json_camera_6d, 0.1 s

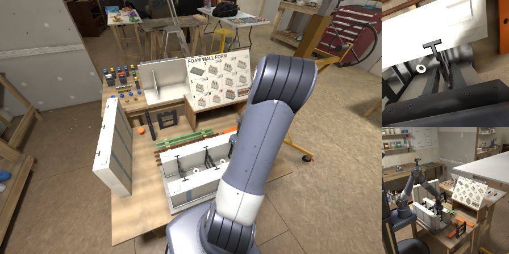R 240 121 776, 0 69 72, 94 -25 24, 29. Base. Head -20 47. Camera 821, 0 -68 -73
{"arm": {"position": [0.240, 0.121, 0.776], "rotation": [-0.345, -0.680, 0.647, 0.939, -0.248, 0.240], "gripper": 0.029}, "base": [0.000, 0.000, 0.000], "head": [-0.355, 0.819]}

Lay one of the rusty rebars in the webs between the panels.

{"arm": {"position": [0.240, 0.111, 0.767], "rotation": [-0.344, -0.680, 0.647, 0.939, -0.248, 0.239], "gripper": 0.029}, "base": [0.000, 0.000, 0.000], "head": [-0.355, 0.819]}
